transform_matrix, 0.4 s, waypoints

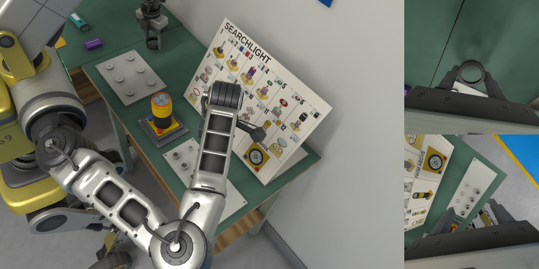R 353 -294 183, 0 0 -100, -62 -78 0, 80. L 454 298 45, 0 0 -100, 39 -92 0, 59. Base. Camera 89 -610 860, 32 46 -83, 87 -49 6
right matrix: 0.781 -0.624 0.002 0.353 -0.624 -0.781 0.001 -0.294 0.001 -0.002 -1.000 0.183; gripper: 0.080
left matrix: 0.919 0.394 0.001 0.454 0.394 -0.919 -0.004 0.298 -0.001 0.004 -1.000 0.045; gripper: 0.059
base: 0.000 0.000 0.000

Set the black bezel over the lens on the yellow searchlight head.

right matrix: 0.781 -0.624 0.002 0.353 -0.624 -0.781 0.001 -0.295 0.001 -0.002 -1.000 0.183
left matrix: 0.868 0.497 0.000 0.404 0.497 -0.868 0.002 0.161 0.001 -0.001 -1.000 0.108; gripper: 0.053
